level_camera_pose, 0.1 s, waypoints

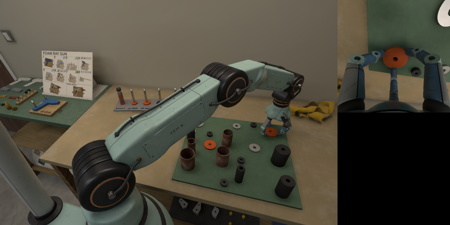R 408 634 619, 1 100 0, -82 0 58, 54, tips 0 -32 147, 33 19 146, -30 18 147. Base. Camera 664, -6 62 78, 100 9 0
R602659405501600500418500558054t500500500i500500500m500500500 B500500500

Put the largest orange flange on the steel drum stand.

R602651405501600501418500558040t500505499i494496498m507495498
